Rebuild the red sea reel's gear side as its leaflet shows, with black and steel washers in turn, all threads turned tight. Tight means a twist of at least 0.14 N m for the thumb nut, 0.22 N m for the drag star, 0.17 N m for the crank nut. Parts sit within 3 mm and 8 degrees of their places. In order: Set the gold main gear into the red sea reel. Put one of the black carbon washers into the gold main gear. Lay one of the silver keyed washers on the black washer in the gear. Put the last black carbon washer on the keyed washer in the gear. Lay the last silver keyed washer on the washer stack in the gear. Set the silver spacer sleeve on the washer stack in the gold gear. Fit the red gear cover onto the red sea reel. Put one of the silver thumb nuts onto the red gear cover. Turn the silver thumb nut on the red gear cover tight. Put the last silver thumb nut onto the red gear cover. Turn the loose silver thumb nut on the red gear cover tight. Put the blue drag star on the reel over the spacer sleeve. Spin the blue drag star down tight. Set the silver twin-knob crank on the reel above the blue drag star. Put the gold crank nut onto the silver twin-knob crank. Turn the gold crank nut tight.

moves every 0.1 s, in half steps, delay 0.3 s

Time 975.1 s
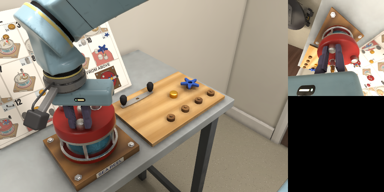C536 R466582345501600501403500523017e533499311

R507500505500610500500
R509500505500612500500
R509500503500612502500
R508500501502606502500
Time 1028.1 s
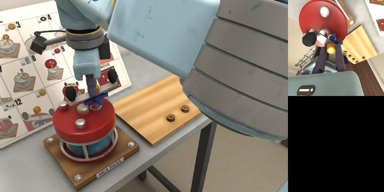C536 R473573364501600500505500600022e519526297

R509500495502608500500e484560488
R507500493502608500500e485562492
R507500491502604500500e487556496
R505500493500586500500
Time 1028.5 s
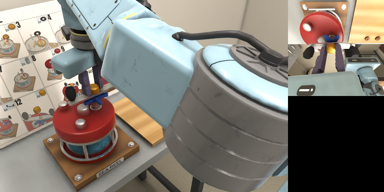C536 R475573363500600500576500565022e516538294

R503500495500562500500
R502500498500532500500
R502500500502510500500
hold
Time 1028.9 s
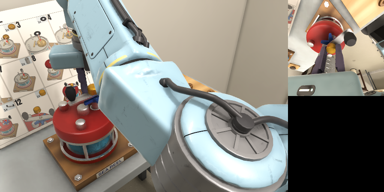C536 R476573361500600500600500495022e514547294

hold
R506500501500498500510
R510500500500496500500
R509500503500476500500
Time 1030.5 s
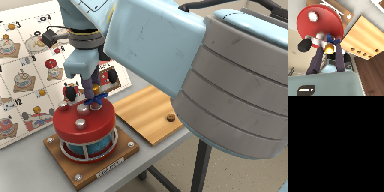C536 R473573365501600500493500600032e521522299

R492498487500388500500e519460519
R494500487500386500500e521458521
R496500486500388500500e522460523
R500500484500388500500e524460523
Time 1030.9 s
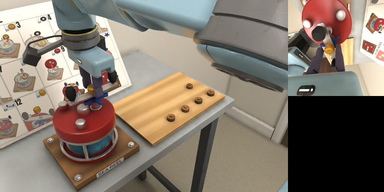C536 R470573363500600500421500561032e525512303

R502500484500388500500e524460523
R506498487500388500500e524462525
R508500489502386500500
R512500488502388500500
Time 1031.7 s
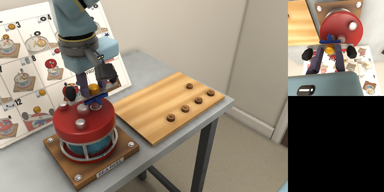C536 R471573357500600500450500413032e536495315

R515498506500388500500
R513500508500388500500
R512500510500388500500e518484536
R508500513500390500500e513490534
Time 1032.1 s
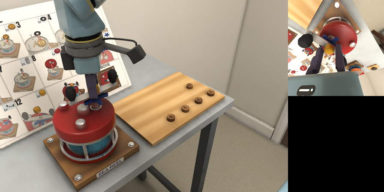C536 R475573357501600500532500405032e541489323

R506500513500392500500e514492536
R504500514500410500500
R503500510500434500500
R501500504500466500500
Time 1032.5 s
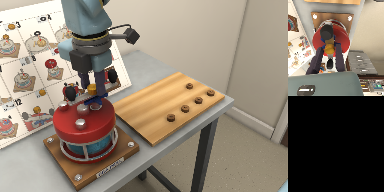C536 R477573359501600500592499461032e544487331

hold
hold
hold
R496500499500500500467
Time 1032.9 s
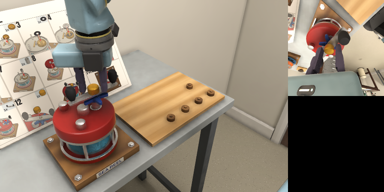C536 R477573361501600501600499501032e545486334

R492500499500504500500
R493500497500524500500
R499500496500548500500
R499500492500578500500
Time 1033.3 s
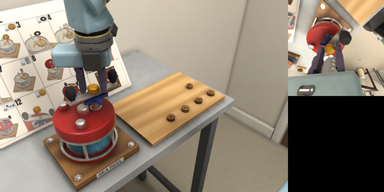C536 R476573361501600501600499500023e545487334

R499500490500600500500e488506463
R497500490500608500500e486510458
R495500493500610500500e484512460
R493500493500612500500e482516460
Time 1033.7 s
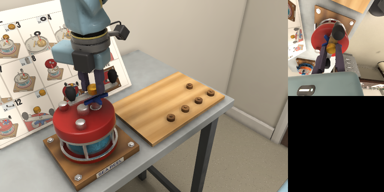C536 R476573359501600500585499448022e543488329

R491500495500612500500e480518461
R491500497500610500500e480522463
R492500499500612500500e478524463
R492500501500612500500
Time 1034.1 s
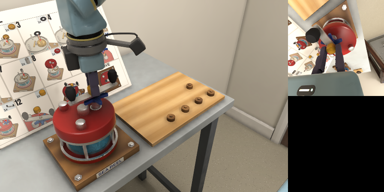C536 R474573358501600500520500402022e539491321

R492500503500608500500
R494500503500580500500
R496500503500552500500
R498500502500540500500
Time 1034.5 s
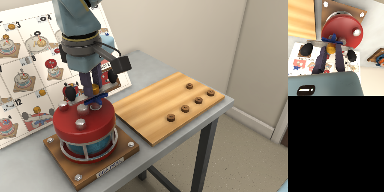C536 R472573359500600500441500419022e535496313

R498500502500536500500e490516485
R498500500500536500500
R498500502500542500500
R499500504500568500500
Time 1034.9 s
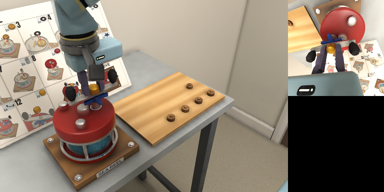C536 R471573359500600500417500444022e533499310

R497500509500594500500
R500500510500608500500e474540474
R501500510500610500500e474544474
R503500510500612500500e476546475
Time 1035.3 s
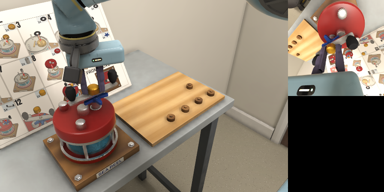C536 R470573361500600500400500492022e530504307

R505500509500612500500e476546477
R507500507500608500500e479544479
R509500507500608500500e481546481
R511500504500610500500e481550481
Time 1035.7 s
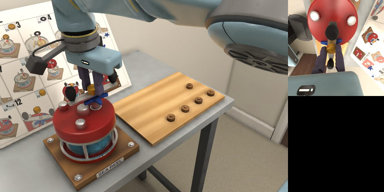C536 R471573363501600500434500576022e524514301

R510500502500610500500
R512500500500612500500
R512500498500612500500
R498500500500486500500e502494502
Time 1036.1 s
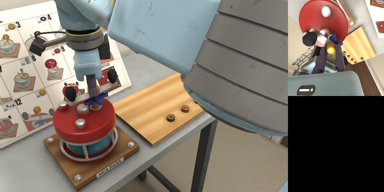C536 R473573364501600500501500600022e520524297

hold
hold
hold
R500500500
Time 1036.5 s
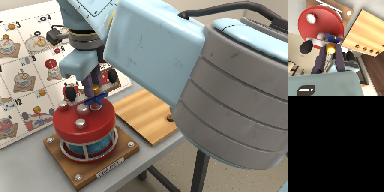C536 R474573364501600500518500598023e519526297

R500500500500500500500
R502500500500512500500
R502500500500526500500
R500500500500500500500
hold
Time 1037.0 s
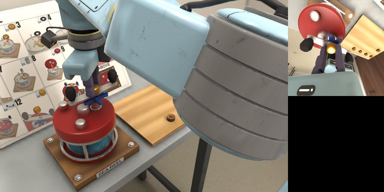C536 R474573364501600500517500598022e519526297

hold
hold
hold
R500500500500498500510
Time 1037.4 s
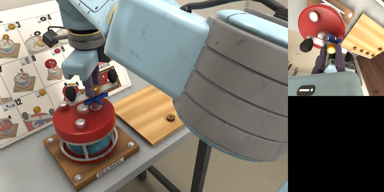C536 R474573364501600500520500598022e519526297

R500500500500498500509
hold
hold
R500500500
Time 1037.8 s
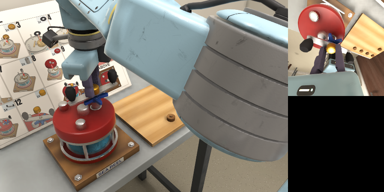C536 R474573364501600500519500598031e520526297

R500496502
R501488504
R507474505501498504500
R515460506502496512540
R531454507504492526500
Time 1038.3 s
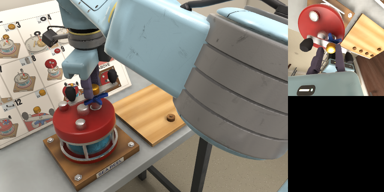C536 R474572365501600500519500598031e520525297

R546462511508488537500
R556464512507486545500e542454457
R558464511505486548500
R559462513505484548500
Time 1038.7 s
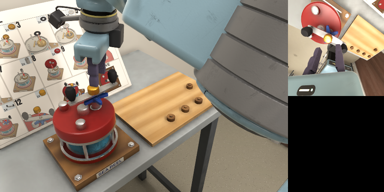C536 R480563366483599502513500599050e526517292

R559462513503484548500
R558466511501484546500
R556472510500486542500
R544484508499488535500
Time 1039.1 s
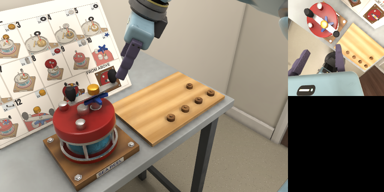C536 R494555369445584501500499600071e537503288

R527500506499492522500
R512508502500496510500
hold
hold
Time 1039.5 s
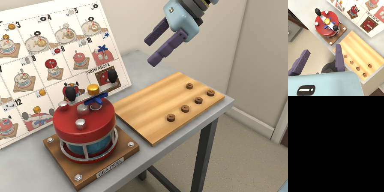C536 R502552370429570496493499600071e546490295

hold
hold
hold
hold
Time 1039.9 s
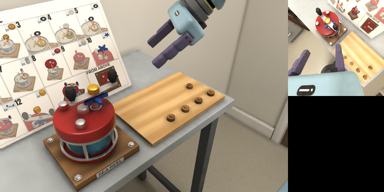C536 R503553370428569495493499600071e546490296

hold
hold
hold
hold
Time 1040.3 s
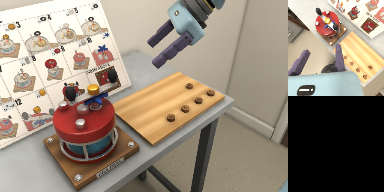C536 R503553370428569495493499600071e546490296

hold
hold
hold
hold
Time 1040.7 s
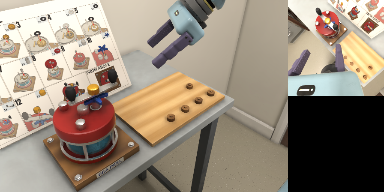C536 R503553370428569495493499600071e546490296

done
